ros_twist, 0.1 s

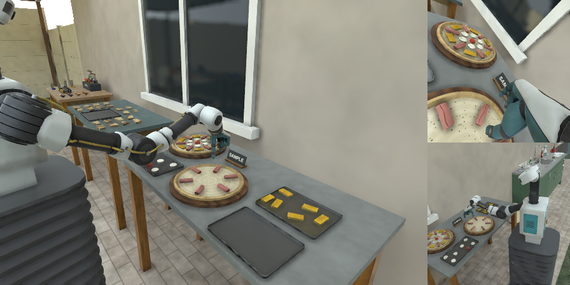R 696 -197 119, 0 0 -100, 94 35 0, 47, tips 15 4 124, 15 89 125, 7 44 74, -10 40 66, -21 39 59. Base. Camera -121 -905 585, 70 62 -36, 67 -75 0

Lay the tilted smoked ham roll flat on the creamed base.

twist: {linear: {x: 0.000, y: 0.000, z: 0.000}, angular: {x: 0.00, y: 0.00, z: 0.00}}
gripper: {position: 0.047}
thumb: {thumb_x: 0.000, thumb_y: 0.000, thumb_z: 0.000}
index: {index_x: 0.000, index_y: 0.000, index_z: 0.000}
middle: {middle_x: 0.000, middle_y: 0.000, middle_z: 0.011}
ring: {ring_x: 0.000, ring_y: 0.000, ring_z: 0.000}
little: {little_x: 0.000, little_y: 0.000, little_z: 0.000}
cmd_vel: {linear: {x: 0.000, y: 0.000}, angular: {z: 0.00}}
